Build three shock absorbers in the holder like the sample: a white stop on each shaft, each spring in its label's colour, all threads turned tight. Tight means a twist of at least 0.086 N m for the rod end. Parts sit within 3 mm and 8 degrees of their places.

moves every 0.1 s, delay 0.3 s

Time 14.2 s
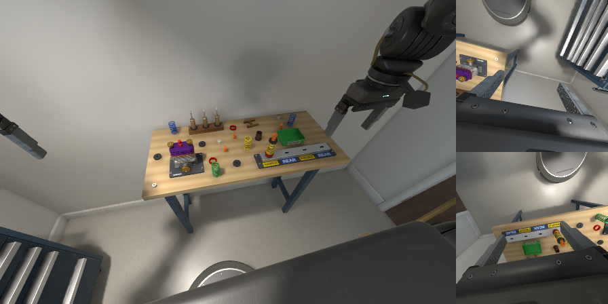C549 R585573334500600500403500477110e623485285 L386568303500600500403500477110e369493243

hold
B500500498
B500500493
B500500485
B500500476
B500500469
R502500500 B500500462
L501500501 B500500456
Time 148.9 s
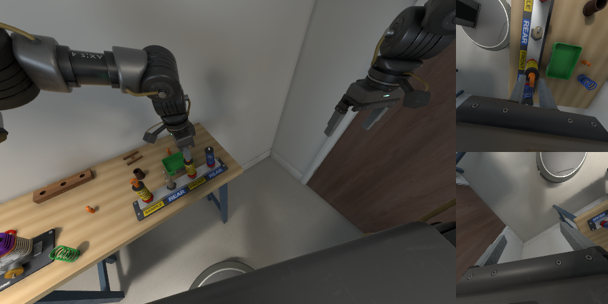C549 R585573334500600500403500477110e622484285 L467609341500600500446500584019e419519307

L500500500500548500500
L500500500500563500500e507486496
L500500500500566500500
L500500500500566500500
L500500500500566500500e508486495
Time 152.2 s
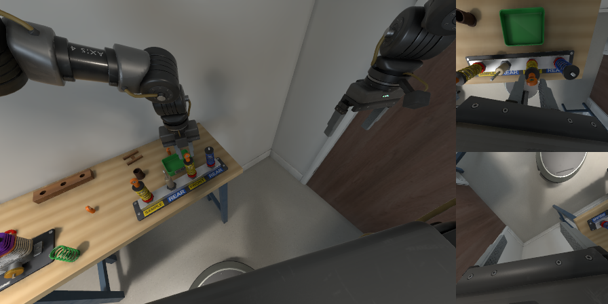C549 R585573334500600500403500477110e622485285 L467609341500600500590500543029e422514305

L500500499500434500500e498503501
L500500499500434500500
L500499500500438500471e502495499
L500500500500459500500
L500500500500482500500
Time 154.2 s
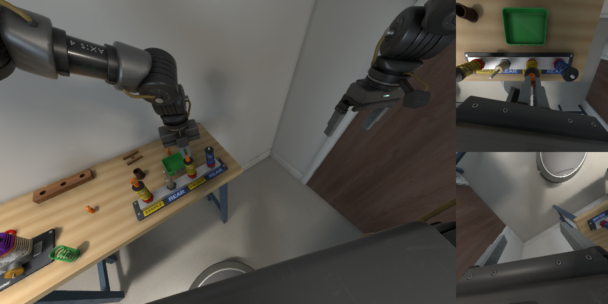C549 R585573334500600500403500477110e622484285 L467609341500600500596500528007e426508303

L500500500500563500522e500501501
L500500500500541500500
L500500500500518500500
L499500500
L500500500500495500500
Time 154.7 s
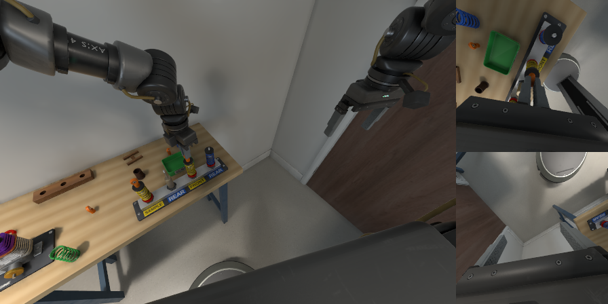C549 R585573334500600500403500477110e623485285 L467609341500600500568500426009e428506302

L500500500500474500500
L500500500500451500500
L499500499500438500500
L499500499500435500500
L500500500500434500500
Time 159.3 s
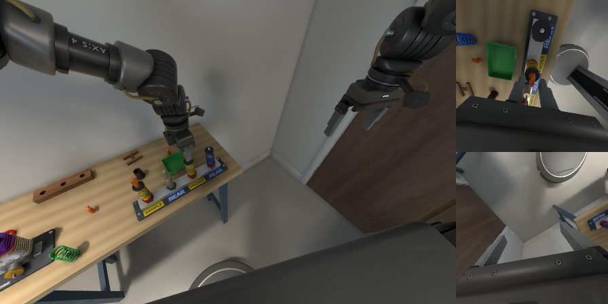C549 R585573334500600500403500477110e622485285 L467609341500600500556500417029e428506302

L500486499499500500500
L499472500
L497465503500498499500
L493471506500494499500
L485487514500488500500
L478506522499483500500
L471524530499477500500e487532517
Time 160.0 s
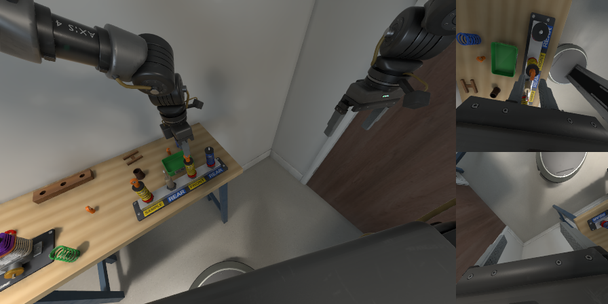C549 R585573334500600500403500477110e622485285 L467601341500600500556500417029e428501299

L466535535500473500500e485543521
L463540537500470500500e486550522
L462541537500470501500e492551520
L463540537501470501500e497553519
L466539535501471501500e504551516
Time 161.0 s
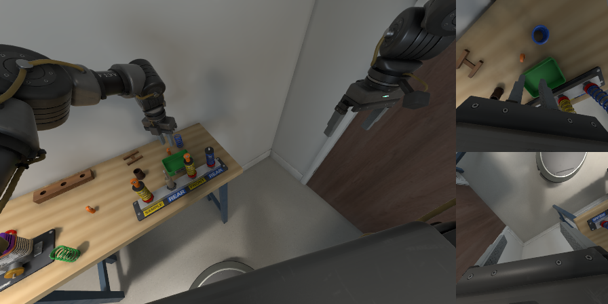C549 R585573334500600500403500477110e623485285 L438623370501600499599499484029e423535312

hold
hold
L500499500500500500500
hold
hold
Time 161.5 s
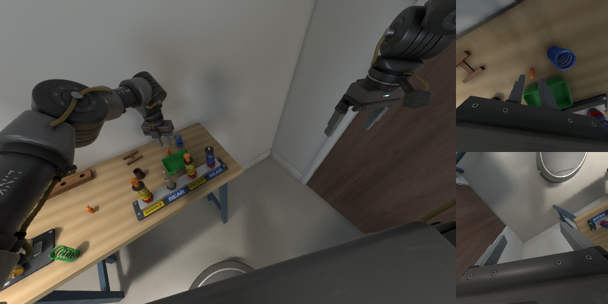C549 R585573334500600500403500477110e623484285 L433632376501600500600499499029e428546314

hold
L501510500
L501520500500501501500
L501524500
L500519501
L500511501
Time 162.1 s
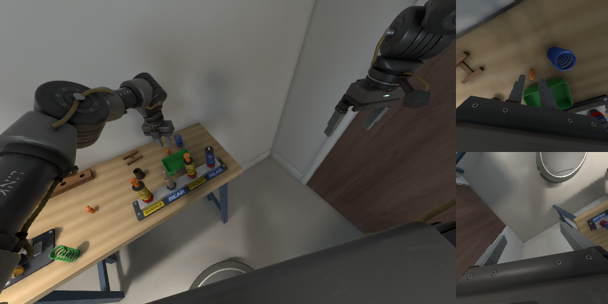C549 R585573334500600500403500477110e622484285 L433634376501600500600499499029e428547314

hold
hold
L499499499500500500471
hold
L500500500
hold
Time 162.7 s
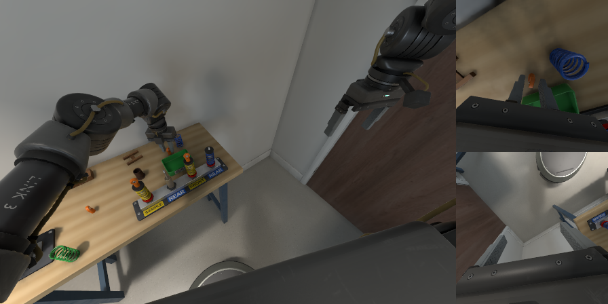C549 R585573334500600500403500477110e622484285 L433641376500600500600500498029e431553314

L500500500
hold
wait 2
L501487499500498500500
L505474498500495500500
L514463495500485500500
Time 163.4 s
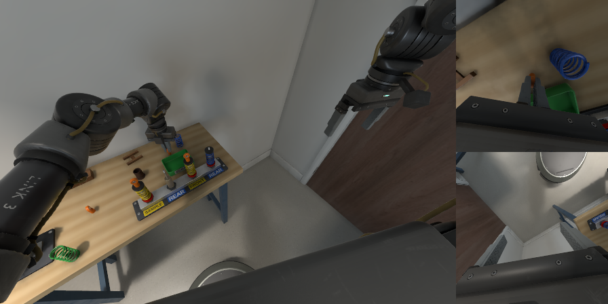C549 R585573334500600500403500477110e622484285 L433641376500600500600500498007e430553314

L524463489500475500500
L536464484500462500500
L544467481500453500500e499470496
L548469480499448499500e507468496
L550470479499447499500e514466495
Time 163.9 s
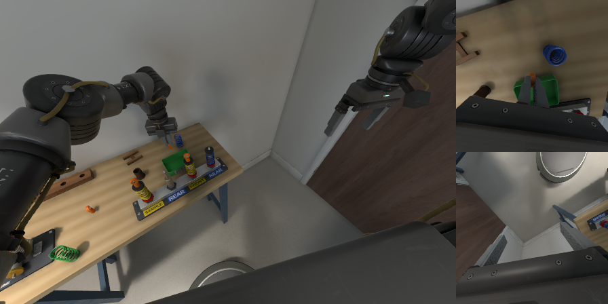C549 R585573334500600500403500477110e622484285 L440627373500600501597500522007e428544314

L550470479499446500500e518470494
L549470479500446500500e522471494
L547471480500448500500e524472493
L545473480500450499500e525474493
L540477483499455499500e524481494
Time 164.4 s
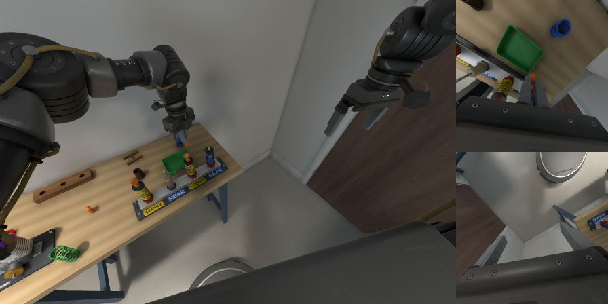C549 R585573334500600500403500477110e622485285 L463612364500600500545500589007e432529312

L533484486499463499500e519488495
L523495490500474500500e515496498
L513504494500484500500e508501500
L506506497500492500500
hold
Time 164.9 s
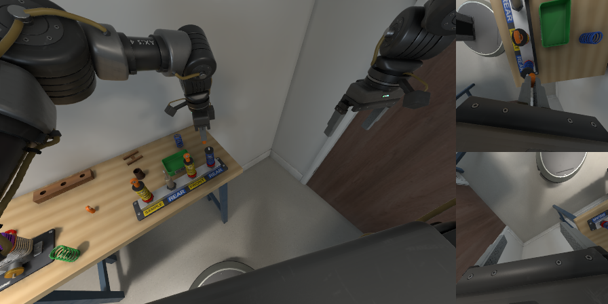C549 R585573334500600500403500477110e622485285 L483601355500600500470500595007e444518308

hold
hold
L500500500
L500502500
L500504500
L500506500
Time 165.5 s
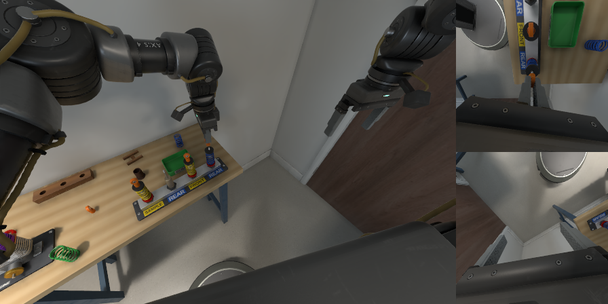C549 R585573334500600500403500477110e622484285 L485603354500600500463500593007e445519308

L500506500
L500506500
L499505500500499499500
L499504500500493499500
L499503500500487500500
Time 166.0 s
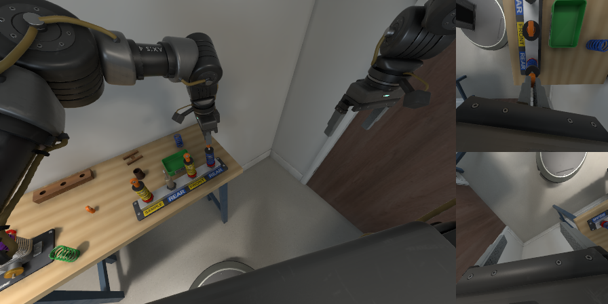C549 R585573334500600500403500477110e622484285 L485605354500600500463500593007e445520309

L500503500500483500500
L500503500500482500500
L500502500500482500500e502501501
L500502500500482500500
L500503500500482500500e501499500
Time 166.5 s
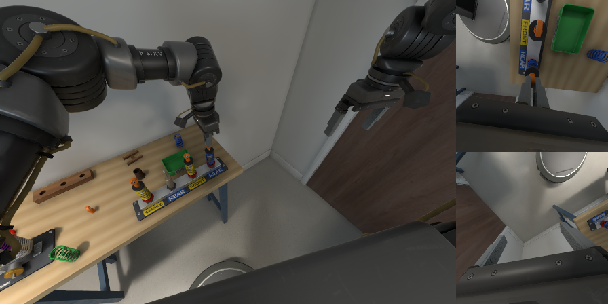C549 R585573334500600500403500477110e623484285 L485607354500600500448500585007e444522310

L499503500500481500500
L499502500500481500500
L500503499500483500500e500501500
L500503500500489500500
L500502500
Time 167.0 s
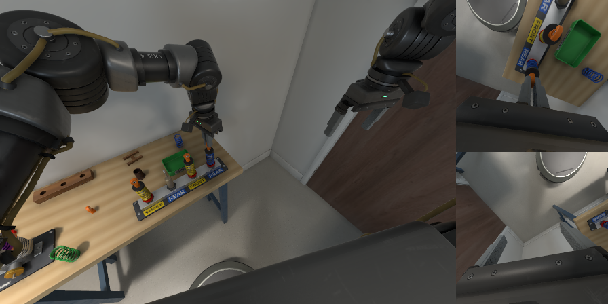C549 R585573334500600500403500477110e623485285 L485608354500600500422500562007e444524310

hold
hold
L500501500500522500500e503492497
L500501500500544500500
L500501499500557500500
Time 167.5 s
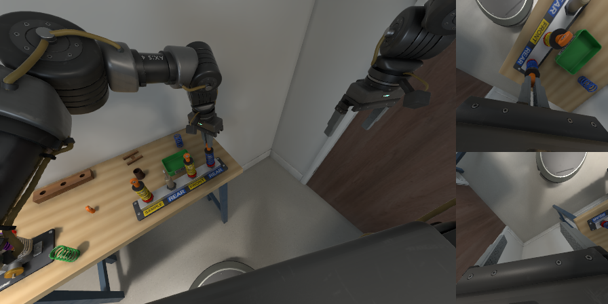C549 R585573334500600500403500477110e622484285 L485609354500600500416500554007e444524310

L500501500500559500500
L500501500500558500500
L499501500500558500500
L499501500500559500500e502496498
L499501500500559500500e499500500
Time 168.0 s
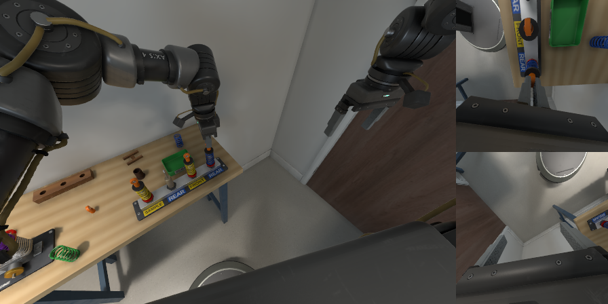C549 R585573334500600500403500477110e622485285 L485609354500600500477500597007e446519309

L500501501500557500500e500504502
L500501501500558500500e501502501
L500501501500558500500e501501500
L500501500501558500500e500500500
L500501500501558500500e498500500
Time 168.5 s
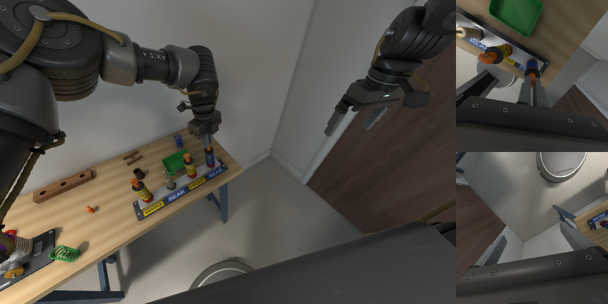C549 R585573334500600500403500477110e622485285 L485609354500600499569500573007e447517308

L499501501501558500500e500499500
L499501501500558500500e500500500
L500501501501558500500e499500500
L500501501501558500500e499501501
L500501501501555500522
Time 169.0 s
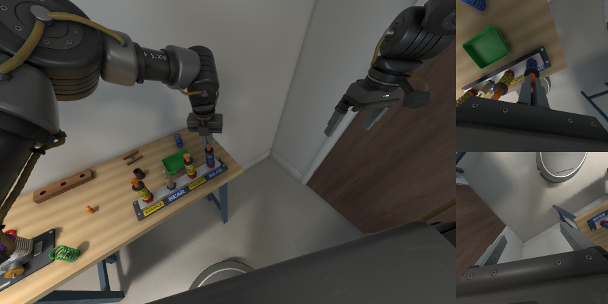C549 R585573334500600500403500477110e623485285 L485609354500600499598500483007e447517308

L500501501500536500500
L500501501500516500500
hold
L500499500501495500500
L500499500501474500500
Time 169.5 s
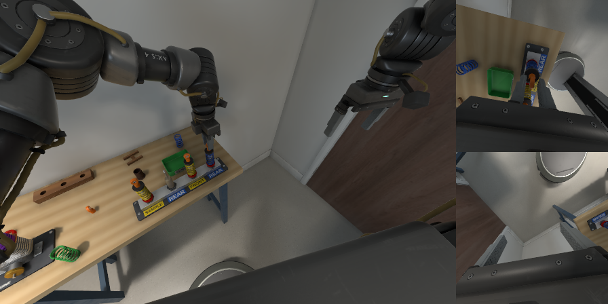C549 R585573334500600500403500477110e623485285 L485610354499600499555500417029e448516307

L500499500500451500500
L500500500500437500500
L499500500500434500500
L500500500500434500500
L500500500500434500500e496512504
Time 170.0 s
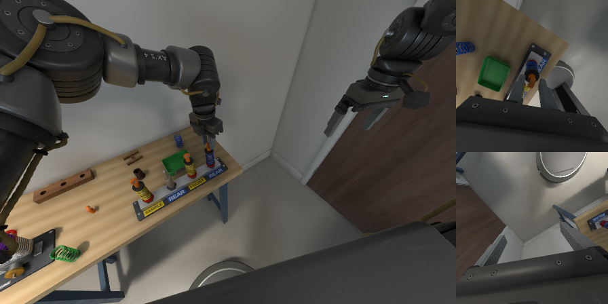C549 R585573334500600500403500477110e623485285 L485609354500600500584500446029e447518308

L500500499500434500500e499506502
L500500499500434500500e499501500
L500500499500434500500e500500500
L499499500500434500500e500500500
L499499500500435500500e500499500
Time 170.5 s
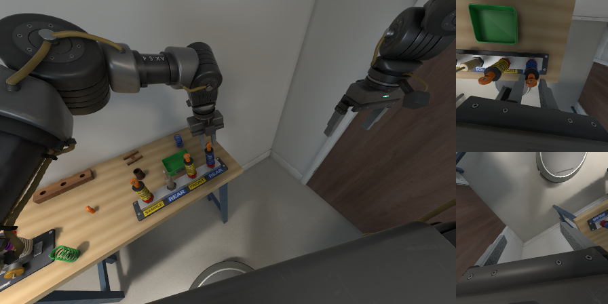C549 R585573334500600500403500477110e623485285 L485609354500600500585500552029e444524310

L499500500500434500500e501501501
L500500500500434500500e500500500
L500500500500438500471e500500500
L500499500500458500500
L500500499500481500500
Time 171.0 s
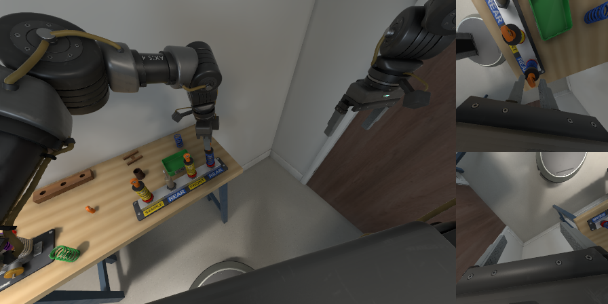C549 R585573334500600500403500477110e623484285 L485609354500600500491500600029e444524310

hold
L500500500500505500500
L500500500500526500500
L500500500500549500500e505487495
L500500500500563500500
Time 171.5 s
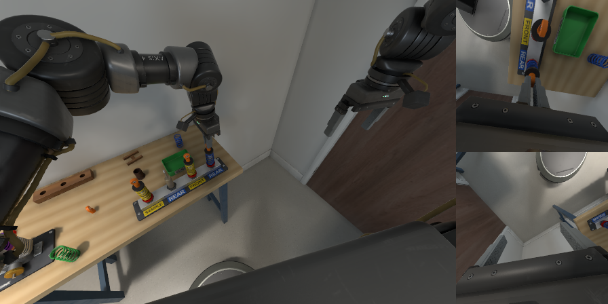C549 R585573334500600500403500477110e623485285 L485609354500600500447500585007e444524310

L500500500500566500500
L500500500500565500500
L499500500500566500500e505490496
L499500500500567500500e502495498
L499500500500566500500e501499500
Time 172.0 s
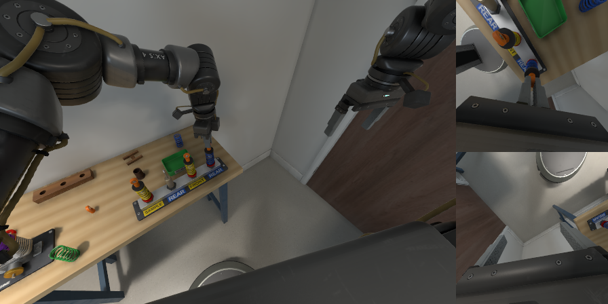C549 R585573334500600500403500477110e622484285 L485609354500600500529500596007e446519309

L499500500500565500500e501500500
L500500500501565500500e500500500
L500500500501566500500e500500500
L500500501501567500500e501500500
L500500501501566500500e501499500
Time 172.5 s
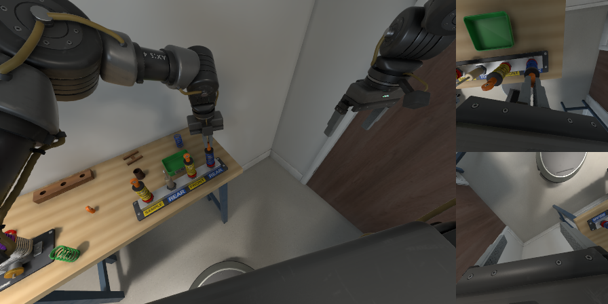C549 R585573334500600500403500477110e622484285 L485609354500600499599500516007e447517308

L500500501501561500522e500499500
L500500501501542500500
L500500501501519500500
hold
hold
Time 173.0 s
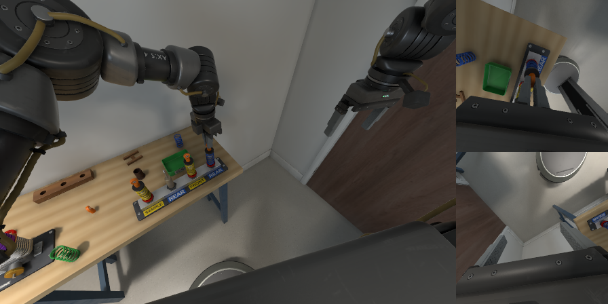C549 R585573334500600500403500477110e622485285 L485609354500600500561500421015e447517307

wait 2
L499499500500499500500
L499499500500494500500
L499499500500473500500
L499500500500451500500
L499500500500438500500
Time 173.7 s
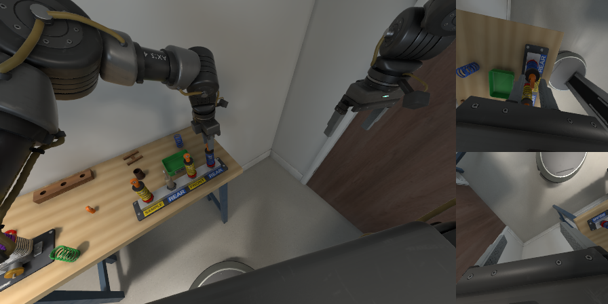C549 R585573334500600500403500477110e623485285 L485609354500600500554500416029e447516307

L500500499500436500500
L500500499500435500500
L500500499500434500500e498509503
L500500500500433500500e500504501
L500500500500434500500e501498499
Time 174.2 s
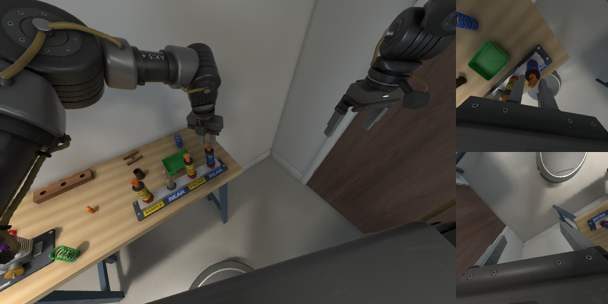C549 R585573334500600500403500477110e623485285 L485609354500600500597500477029e445522309

L500500499500435500500e500500500
L499499499499435500500e500500500
L500500500500434500500e500500500
L499500500500434500500e500500500
L500500500500434500500e498499499
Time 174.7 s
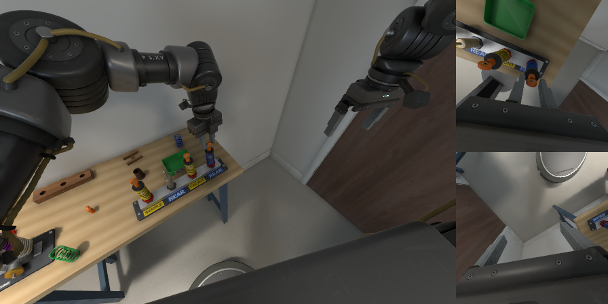C549 R585573334500600500403500477110e622485285 L485609354500600500563500577029e444524310

L500499500500438500471e499501500
L500499500500458500500
L500500499500481500500
hold
L500500500500504500500
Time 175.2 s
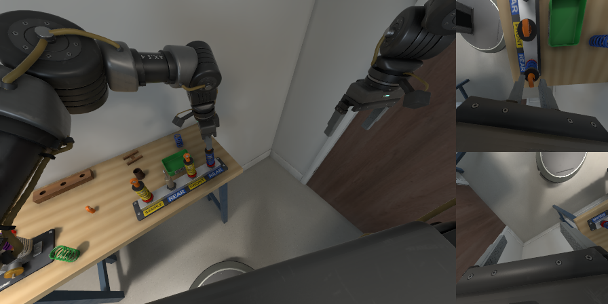C549 R585573334500600500403500477110e622484285 L485609354500600500452500588025e444524310

L500500500500526500500
L500500500500549500500e505487495
L500500500500563500500
L500500500500566500500
L500500500500566500500
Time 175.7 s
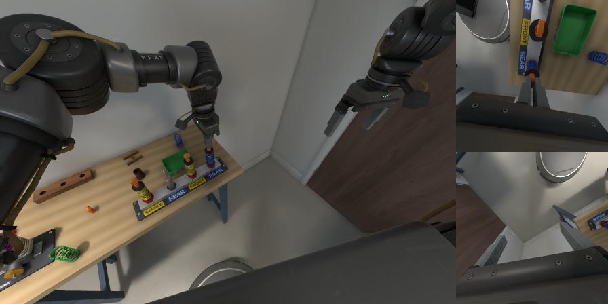C549 R585573334500600500403500477110e623485285 L485609354500600500455500589007e444524310

L500500500500565500500
L499500500500566500500e502495498
L499500500500566500500e499500500
L499500500500566500500e499502501
L499500500500566500500e500500500
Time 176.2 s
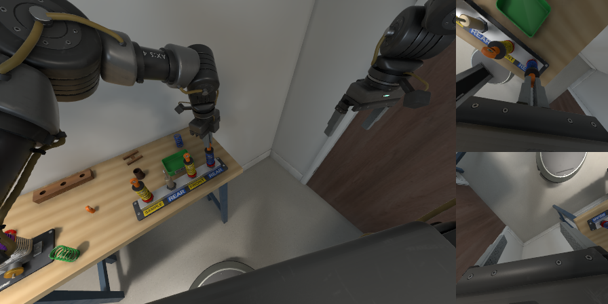C549 R585573334500600500403500477110e622484285 L485609354500600500558500581007e447517307

L499500500500566500500e500500500
L499500500500566500500e501500500
L499500500500566500500e501500500
L499500500501562500522e502500501
L499500500501542501500
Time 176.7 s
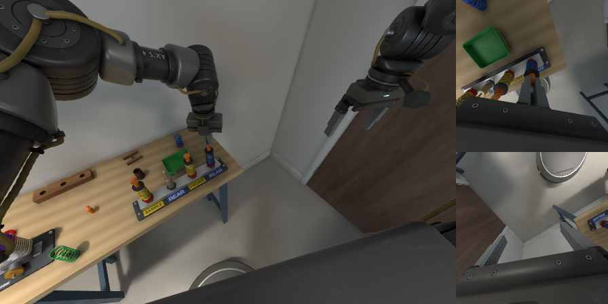C549 R585573334500600500403500477110e622484285 L485609354500600500598500482007e447517307

hold
hold
L501500500500495500500
L501500500500474500500
L500500500500451500500
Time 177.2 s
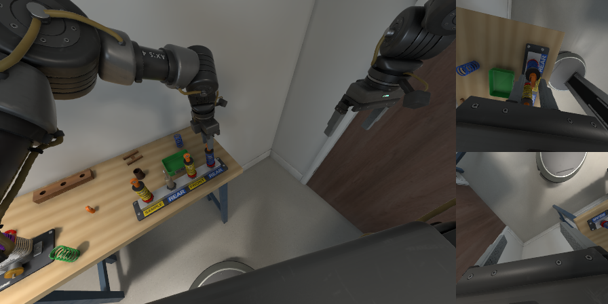C549 R585573334500600500403500477110e623485285 L485609354500600500555501416029e447516307

L499500500500438500500
L499500499500434500500
L500500499500434500500
L500500500500435500500e497509503
L500500500500434500500e499501500
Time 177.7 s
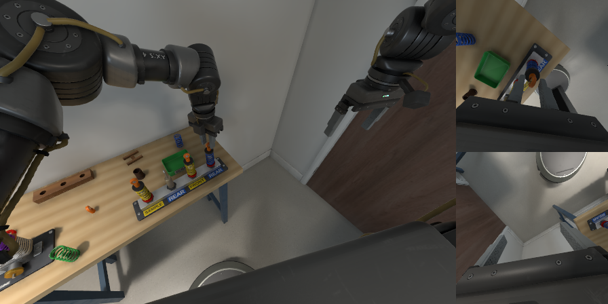C549 R585573334500600500403500477110e622485285 L485609354499600500590501456029e445520309

L500500500500434500500e500498499
L500500499500434500500e500500500
L500500500500434500500e500503501
L500500500500434500500e499501500
L500500500500434500500e500498499
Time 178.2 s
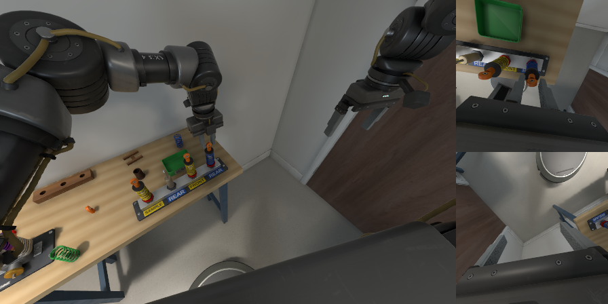C549 R585573334500600500403500477110e622485285 L485609354500600500579500562029e444524310

L500499500500434500500e499498499
L500499499500438500471e499501500
L500500499500459500500
L499500500500481500500
hold
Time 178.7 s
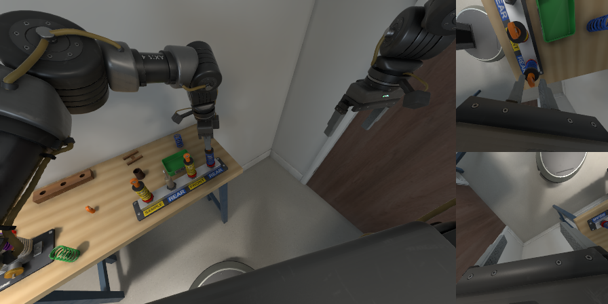C549 R585573334500600500403500477110e623485285 L485609354500600500479500598029e444524310

L500500500500504500500
L500500500500526500500
L500500500500549500500
L500500500500562500500e506483494
L500500500500566500500
